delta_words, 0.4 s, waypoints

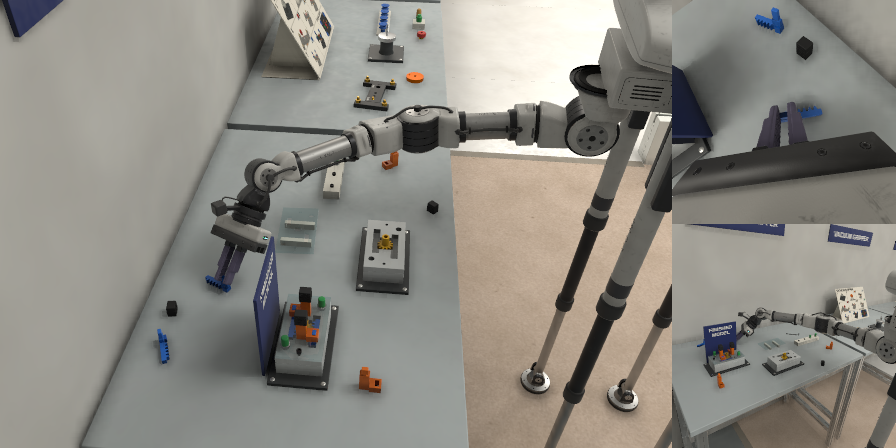R -227 918 920, -36 73 -59, -86 -1 52, 11. Base. Camera 952, 0 64 76, 100 0 0

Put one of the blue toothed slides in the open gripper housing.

R up 10 close 11 B500500500
